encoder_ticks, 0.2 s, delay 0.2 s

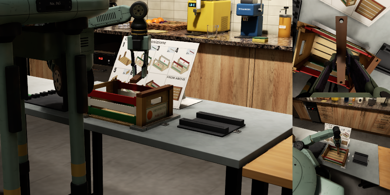R joints -67 107 67 117 64 102 -81, 611 30 161, 1 0 -100, 43 -90 1, 25. Torso joints 590. Base. Camera -872 -1167 522, 77 60 -24, 62 -79 1
1282,3262,2806,3379,2779,3205,1125,25,590,0,0,2048

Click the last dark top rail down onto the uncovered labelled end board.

1090,3255,2785,3416,2763,3216,1456,0,589,0,0,2048
